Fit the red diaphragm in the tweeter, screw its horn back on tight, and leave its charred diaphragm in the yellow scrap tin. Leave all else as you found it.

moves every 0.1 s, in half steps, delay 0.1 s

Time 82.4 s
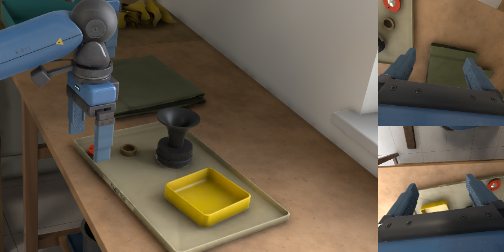C528 R472645489500600500444500583094e397609474 L462639592500600500444500583094e387599575

hold
B502500498
B509499492
B517497485
B524496479
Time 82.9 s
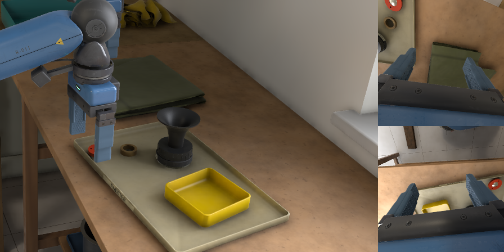C528 R473644488500600500446500584094e398609474 L465639591500600500446500584094e389599575

B528495476
B531494474
B530494474
B525496477
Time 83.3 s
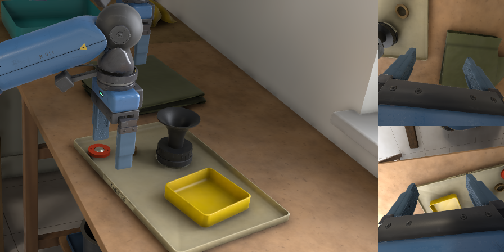C528 R484645485500600500452500588094e407609476 L484639588500600500452500588094e404599577

B519497482
B512498489
hold
hold
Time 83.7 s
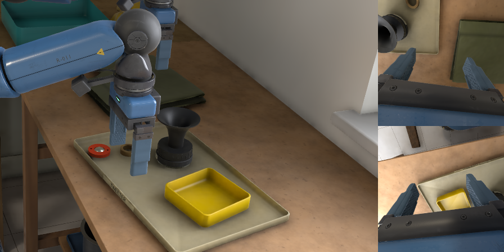C528 R490645482500600500456500590094e413609477 L495639585500600500456500590094e417599578

hold
hold
hold
hold
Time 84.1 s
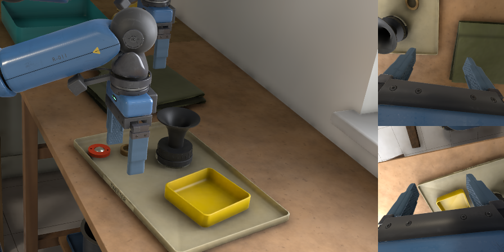C528 R489644482500600500456500590094e413609477 L493639585500600500456500590094e417599578

R504500508500506500460 L502504498498496500500
R504500516500514500460 L498504496494490500500
R507500524500526500460 L496506492488484502500
R511498534500536500500 L496510490484480502500
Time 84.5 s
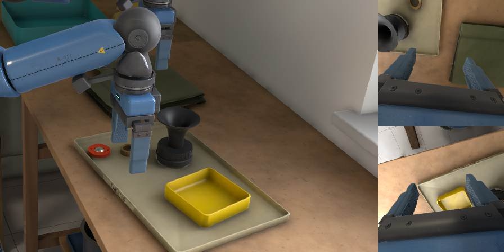C528 R490645485500600500463500593094e414609477 L494640584500600497452503587094e416599579

R515500548500546500460 L496516488480472501500
R519502556500556500460 L498520484476466503500
R522500563500566500460 L497522480472460503500
R524500569502572500460 L497522478468456503500
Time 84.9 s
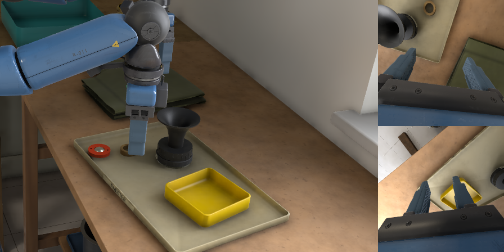C528 R494645496500600499501501600038e419610477 L493644581501598480433515572094e415600581

R524500571502574500469 L495522478466456503500
R522500571500576500500 L497522480466456503500
R522500569500576500500 L497522480468454503500
R522500567502576500500 L499520480468454503500
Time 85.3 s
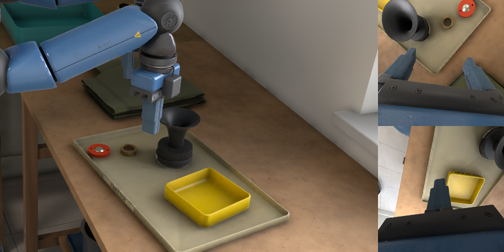C528 R499645512499600499555501583000e428609481 L493649576509590458412528539094e411602583

R522500565502576498500 L499522480468456503500
R522500565500576498500 L499522480468456503500
R522500563500574500500 L500520482466456503500
R522500563502574500500 L500520484466456503500
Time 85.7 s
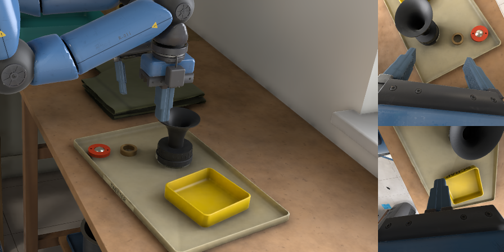C528 R504645526500600499592500539000e437608487 L493654572525578442405530500094e403605583

R522500563502576500500 L502520484468454503500
R522498561500576500500 L502520484468454503500
R519498556500568500500 L502520486468456503500
R515500550502560498500 L502522486468456503500
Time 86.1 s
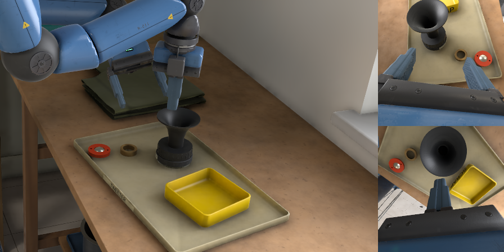C528 R509645540499600499599501484000e445605494 L493658568544563436411522460094e394607581

R513500542502552498500 L504522484470458503500
R511498534500540500500 L508522484474462503500
R509498524500528500500 L512522484478466503500
R506500514500518500500 L514520482480472501500
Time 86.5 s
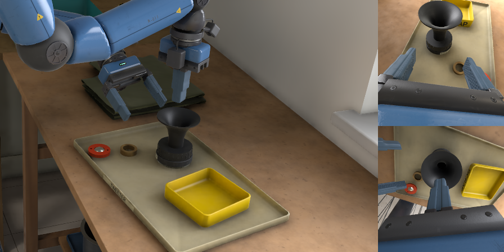C528 R512646548500600500588500452000e450602500 L494663566560552440426509434094e386609578

R502502506500510500500 L514518484486482500500
L514514486492488500500
L512508490496492500500
L510506492
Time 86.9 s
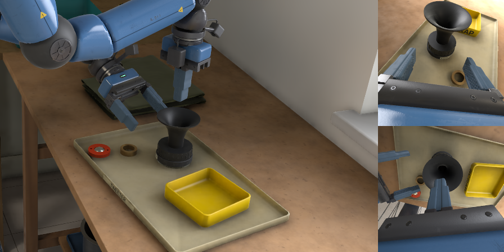C528 R513646550500600500583500444000e451601501 L498667562570546445438500422094e385609577

L506504496
hold
hold
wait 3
R498498500 L498498498
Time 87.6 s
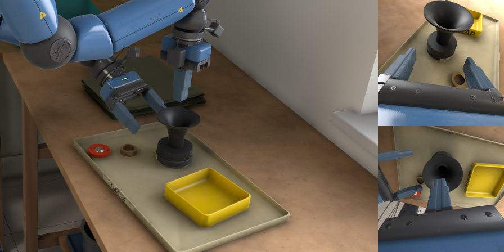C528 R513646550500600500583500445000e451601501 L499668561570546445438500421094e386609577

hold
hold
hold
R500508498 L504504496
R500518498 L510510492
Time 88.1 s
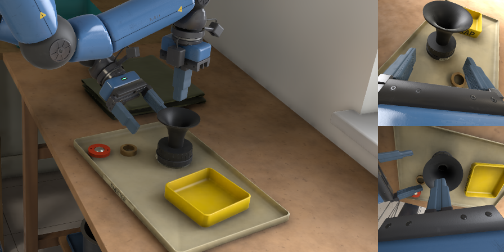C528 R512646550500600500583500445000e451601501 L499668561570546445438500421094e386609577

R500534498 L518516486
R502548496 L525522479
R502556496 L533526473498500500500
R502558496 L537528469
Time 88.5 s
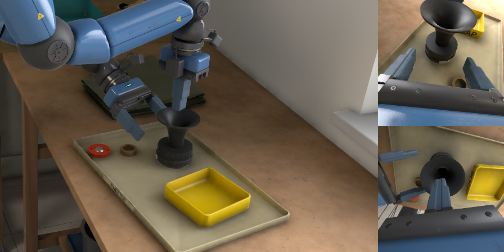C528 R512653550500600500583500445000e450602501 L502672558570546445438500421094e391608578

R502550498 L537526471
R500538498502502498500 L535522473
R500522498 L527518477
R500510500500500500513 L520514483
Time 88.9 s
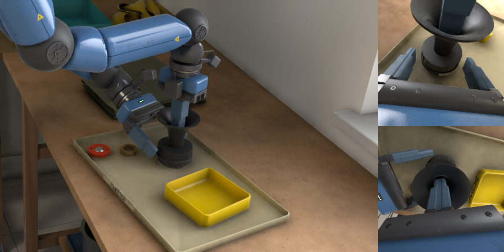C528 R513664549500600500583500444000e450602500 L511677551570545445438499421094e405604577

R500504500 L514508490
L508504494
hold
hold
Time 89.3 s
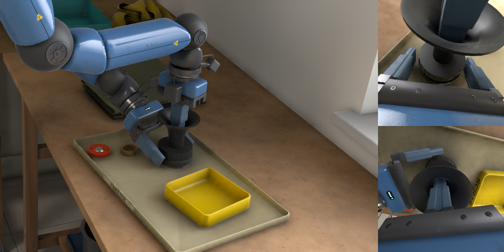C528 R513665549500600500583500444000e450602500 L514680548570545445438499421094e412601577

L500500500500500500477
hold
hold
hold
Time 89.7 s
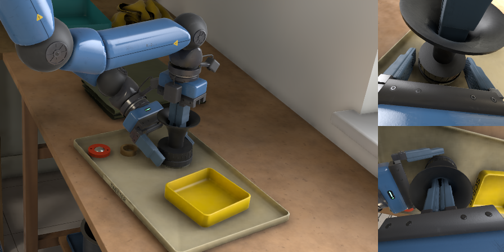C528 R513666549500600500583500444006e450602500 L514680548570545445438499421094e412601577

hold
hold
hold
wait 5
R500500500500496500513
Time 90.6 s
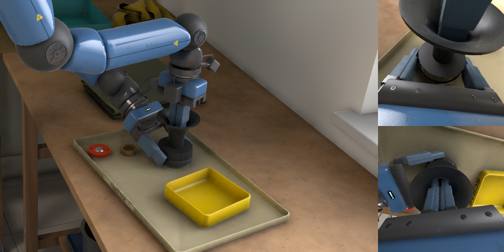C528 R513666549500600500583500444006e450602500 L514680548570545445438499421081e412601577

R500500500500488500500
R500502500500476500500
R500502500500462500500
R500502500500442500500
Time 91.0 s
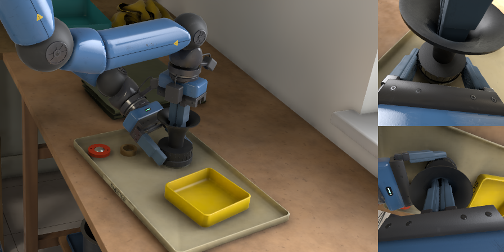C528 R513666549500600500590500456006e450602500 L514680548570545445439499421081e412601577

R500502500500422500500
R500502500500406500500
R500502500500398500500
R500502500500394500500
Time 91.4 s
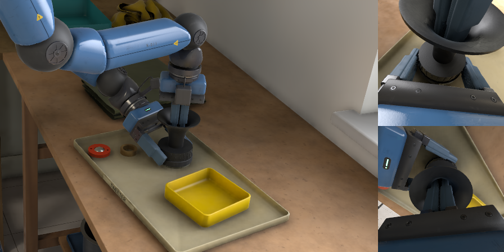C528 R513666549500600500599500516007e450602500 L514680548570545445439499421081e412601577

R500502500500392500500
R500502500500390500500
R500502500500392500500
R500502500500392500500
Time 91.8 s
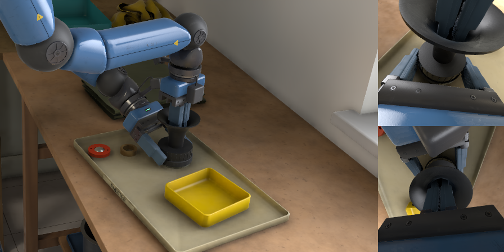C528 R513665549500600500556500583007e450602500 L514680548570545445439499421081e412601577

R500502500500392500500
R500502500500392500500
R500502500500392500500
R500502500500390500500
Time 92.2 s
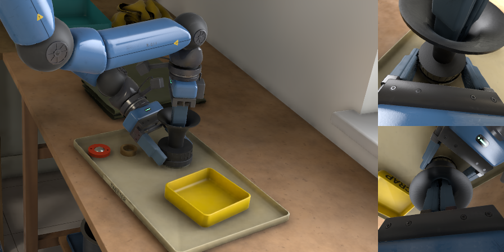C528 R513665549500600500478500597007e450602500 L514680548570545445438499421081e412601577

R500502500500392500500
R500502500500392500500
R500502500500392500500
R500502500500392500500
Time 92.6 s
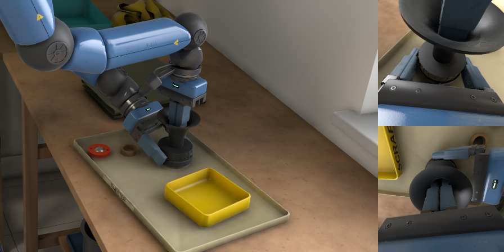C528 R513665549500600500413500550007e450602500 L514680548570545445438499421081e412601577

R500502500500392500500
R500502500500392500500
R500502500500392500500
R500502500500392500500
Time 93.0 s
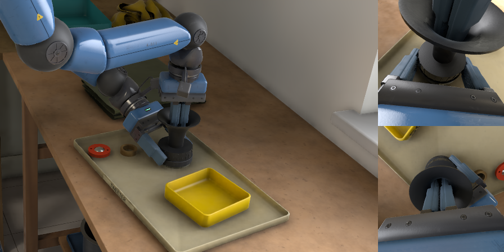C528 R513665549500600500404500471007e450602500 L514680548570545445438499421081e412601577

R500502500500390500500
R500502500500392500500
R500502500500392500500
R500502500500392500500
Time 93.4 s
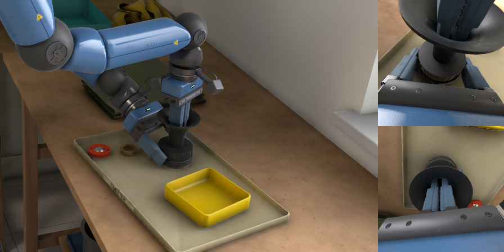C528 R513665549500600500456500410007e450602500 L514680548570545445438499421081e412601577

R500502500500396500500
R500502500500414500500
R500502500500436500500
R500502500500466500500
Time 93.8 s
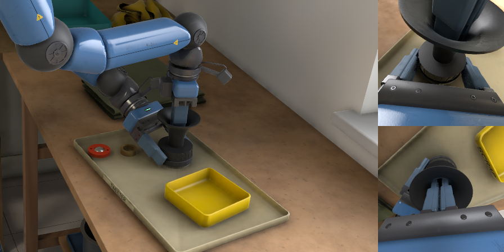C528 R513665549500600500525500403007e450602500 L514680548570545445438499421081e412601577

hold
R500502500500498500500
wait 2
R500502500500500500495
hold
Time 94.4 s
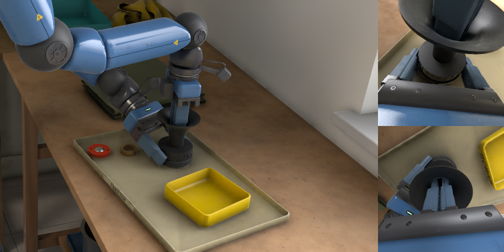C528 R513665549500600500534500406007e450602500 L514680548570545445438499421081e412601577

R500500500
hold
hold
R500496500500506500500
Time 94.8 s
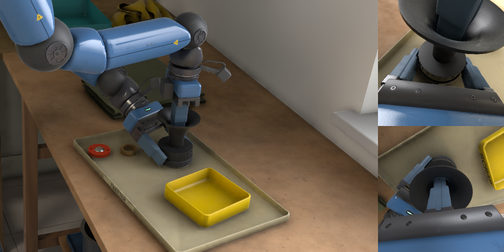C528 R513665549500600500534500406000e450602500 L514680548570545445438499421081e412601577

R498490498500516500500
R498488498500526500500
R500490500500536500500
R500492500500556500500
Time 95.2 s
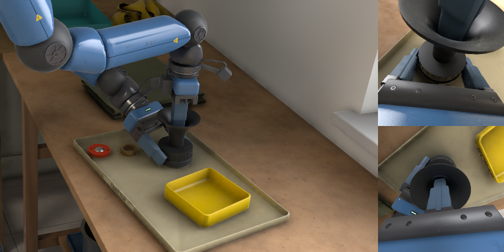C528 R513664549500600500520500402000e450602500 L514680548570545445438499421081e412601577

R500494500500576500500
R500498500500592500500
R500500500500602500500
R500500500500608500500
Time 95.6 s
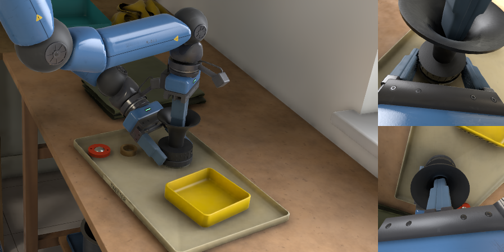C528 R513663549500600500460500409000e450602500 L514680548570545445438499421081e412601577

R500498500500608500500
R500498500500608500500
R500500500500608500500
R500500500500608500500
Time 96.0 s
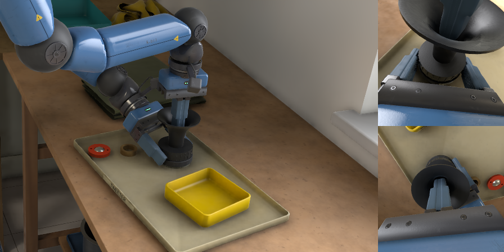C528 R513663549500600500405500468000e450602500 L514680548570545445438499421081e412601577

R500500500500608500500
R500498500500608500500
R498498500500608500500
R498500500500608500500
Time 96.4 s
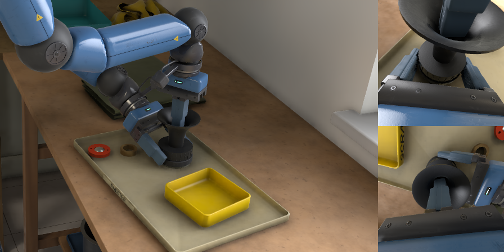C528 R513663549500600500412500548000e450602500 L514680548570545445438499421081e412601577

R500500500500608500500
R500500500500608500500
R500500500502608500500
R500500500502608500500
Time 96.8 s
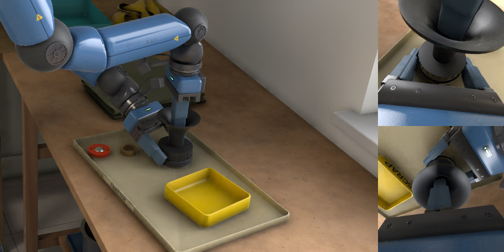C528 R513663549500600500476500597000e450602500 L514680548570545445438499421081e412601577

R500498500500608500500
R500498500500608500500
R498500500500608500500
R498500500500608500500
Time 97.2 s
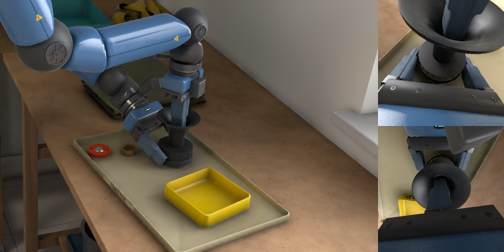C528 R513663549500600500556500583000e450602500 L514680548570545445438499421081e412601577

R500500500500608500500
R500500500500608500500
R500498500502606500500
R500500500502600500500
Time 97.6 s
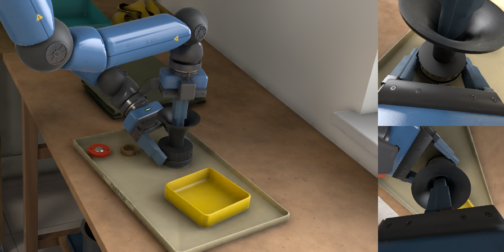C528 R513663549500600500599500515000e450602500 L514680548570545445438499421081e412601577

R500502498500590500500
R500504498500568500500
R498506500500548500500
R498510500500532500500
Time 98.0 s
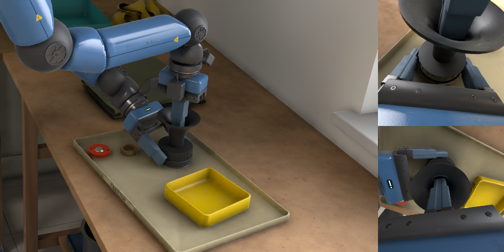C528 R513663549500600500592500460000e450602500 L514680548570545445438499421081e412601577

R500510500500520500513
R500506500500506500500
R500502500500494500500
R500500500500478500500
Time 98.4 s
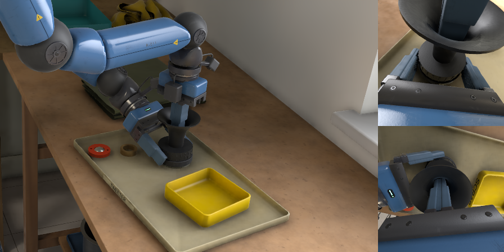C528 R513665549500600500584500446000e450602500 L514680548570545445438499421081e412601577

R498500498500464500500
R500500498500444500500
R500500498500426500500
R500500500500410500500
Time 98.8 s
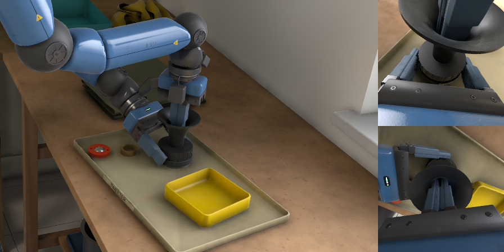C528 R513665549500600501598500478005e450602500 L514680548570545445438499421081e412601577

R500500500500398500500
R498500500500394500500
R498500500500394500500
R498500498500392500500
